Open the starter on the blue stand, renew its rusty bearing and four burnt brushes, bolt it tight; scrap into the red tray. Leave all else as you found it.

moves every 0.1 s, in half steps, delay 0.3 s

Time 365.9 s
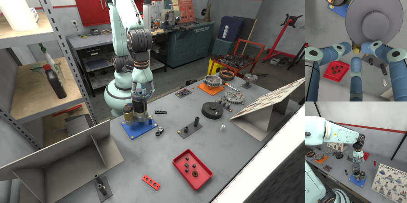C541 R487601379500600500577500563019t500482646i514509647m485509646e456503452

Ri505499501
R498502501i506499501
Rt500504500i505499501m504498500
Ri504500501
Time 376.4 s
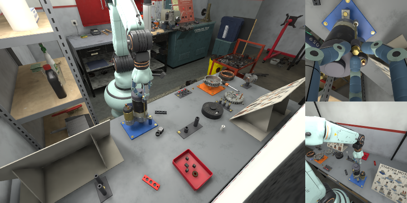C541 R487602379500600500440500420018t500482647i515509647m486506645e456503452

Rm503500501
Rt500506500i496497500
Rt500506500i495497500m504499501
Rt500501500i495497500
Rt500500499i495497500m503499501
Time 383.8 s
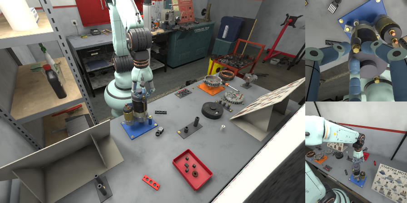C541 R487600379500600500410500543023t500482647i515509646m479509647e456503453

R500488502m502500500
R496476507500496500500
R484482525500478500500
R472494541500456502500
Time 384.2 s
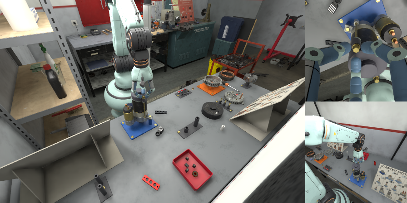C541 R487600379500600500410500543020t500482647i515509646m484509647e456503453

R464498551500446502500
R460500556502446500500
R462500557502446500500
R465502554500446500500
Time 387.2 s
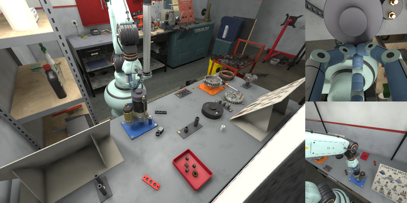C541 R474602399500600499401500511004t500491646i509503645m493508647e448504475

hold
Rt500504498i494500498m505493497
Rt500501499i498500499m501497499
R499506498t500499500i501501500m499500500
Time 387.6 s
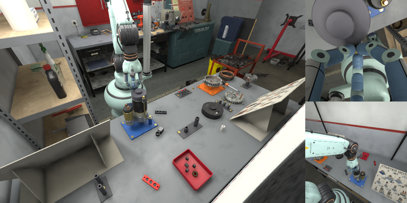C541 R474602399500600499407500537006t500490646i510504646m492508647e448504475

Rt500497500i503502500m497501500
Rt500495500i504503500m496502499
Rt500492500i506505500m493502499
Rt500491502i504504501m494500500
Rt500491502i501502501m496499500
Rt500492503
R502494499i499500500
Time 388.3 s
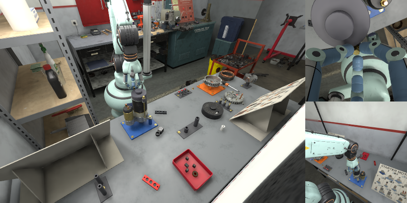C541 R473602399500600499407500537015t500487644i515507646m487510646e448504475

R502486500t500493503
R500488500t500499501
Rt500503500
Rt500504499
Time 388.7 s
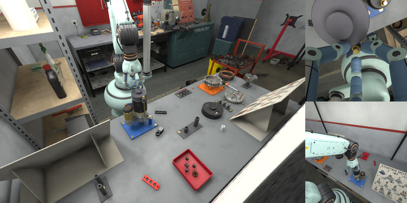C541 R474601399500600500407500537021t500479647i515508647m485509647e448504475

Rt500503499
R500502500500494500500
R500510500500458500500t500501500
R500514500500428500500
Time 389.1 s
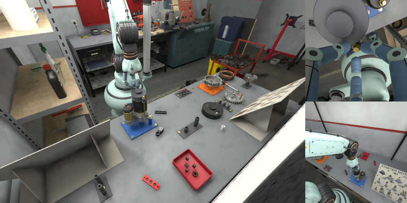C541 R473600399500600499407500538020t500481647i515508646m485509647e448504475

R500510498500446500500
R500504500502478500500
R500504502
hold
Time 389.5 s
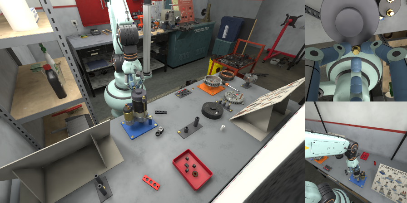C541 R474602399500600499400500505019t500483646i515508646m485509647e448504475

R500504502500502500500t500504500i496498500m504498500
hold
Rm504497500
Rt500504501i496498501m504497500
Rt500504501m504497500
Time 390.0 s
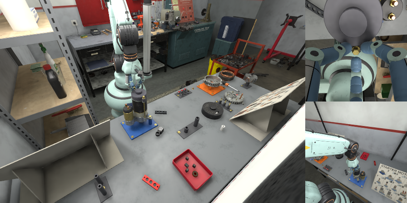C541 R474602399500600500400500500017t500484646i515508646m485509647e448504474

Ri496498501m501500500
Rt500499500i495497500m500500499
Rt500505497i494497496m508496496
Rt500510495i488493492m514492492
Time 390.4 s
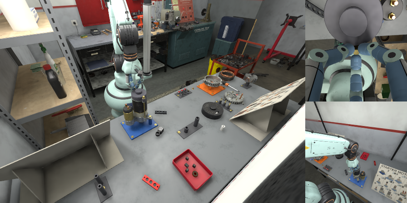C541 R474602399500600500400500500008t500489647i510506647m489506647e448504475

Rt500514493i484491488m518489489
R500504500500508500500t500511495i487493492m514491492
R500506500500544500500t500506498i493496496m508495496
R500506500500584500500t500504498i494497497m507496497
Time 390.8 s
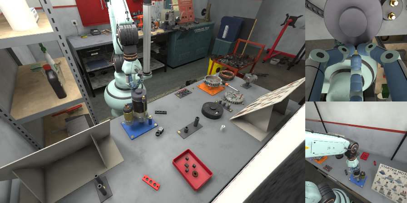C541 R474602399500600500400500500005t500490646i509505647m490506647e448504475

R500506500500602500500
R499506498500600500500t500505497i492499496m505493496
R498506500500564500500i491500496m504491496
R500506500i491502497m503489496
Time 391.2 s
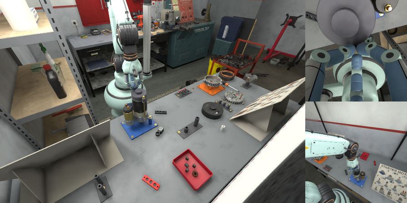C541 R474602399500600500405500531005t500490647i510503646m492507646e448504475

Ri492503498m504488496
hold
Rt500504498i495501498m503491497
Rt500501499i498501499m501497499
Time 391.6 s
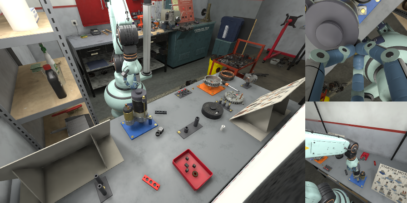C541 R473602399500600499429501571005t500490646i510502645m492509646e448504475

Rt500499500i501500500m499501500
Rt500497500i503502500m497502500
Rt500495500i504503500m495502500
Rt500493501i505506501m494500500
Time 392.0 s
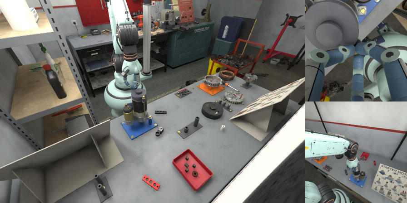C541 R473602399500600499429500571006t500490646i510502646m492510647e448504475

Rt500491502i504506501m495499500
Rt500491503i502504501m497498500
R500502500t500491503i500502500m499498500
R500494500t500492503
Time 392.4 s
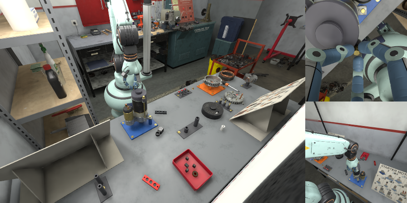C541 R473602399500600499429500571014t500488644i515505646m487511646e448504474

R500488500t500492503
R500490498t500497501
hold
Rt500500501
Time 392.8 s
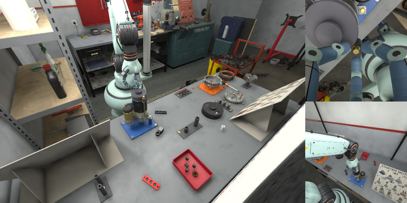C541 R473601399500600499429500571021t500480647i515508646m485509646e448504475

R500500500t500501500
R500496500t500494500i506504500m494503500
R500478500t500481499i516510500m483509500
R500456500t500472499i526515500m474515500
R500438500t500459497i532519500m468519500
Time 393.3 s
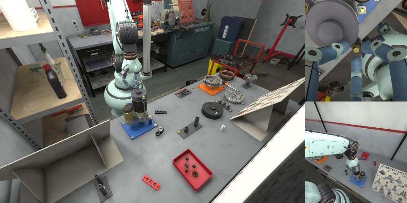C541 R473600399500600499430500571021t500479648i515508646m485509646e448504475

R503426497t500463499i535520500m466520500
R512420482t500467500i534519500m468519500
R522420468i523513499m477513499
R525428465
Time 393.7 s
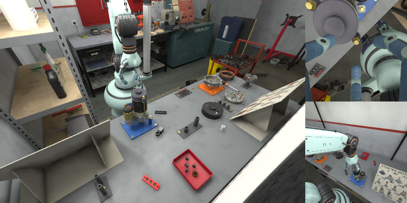C541 R473591399500600499430501571074t500451647i538522647m462522647e447505479

R522438466
R518452473
R515464481
R507480487
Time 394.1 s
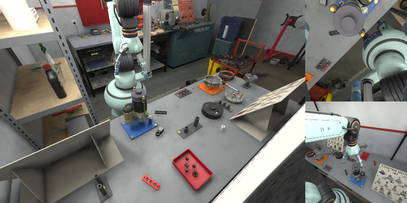C541 R477574394500600499430500571142t500419647i570540647m430541647e447504475

hold
R500500500
hold
hold
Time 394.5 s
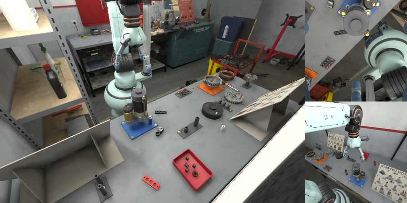C541 R480566389500600499430500571142t500418647i571541647m429541647e449503470

hold
hold
hold
hold
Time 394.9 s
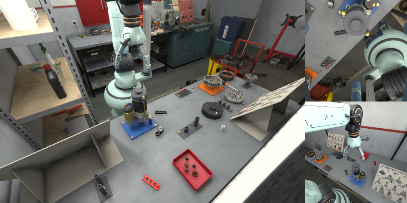C541 R480566389500600499430500571142t500418647i571541647m429541647e449503470

hold
hold
hold
hold
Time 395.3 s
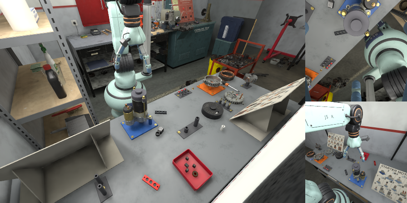C541 R480566389500600499430500571142t500418647i571541647m429541647e449503470

done
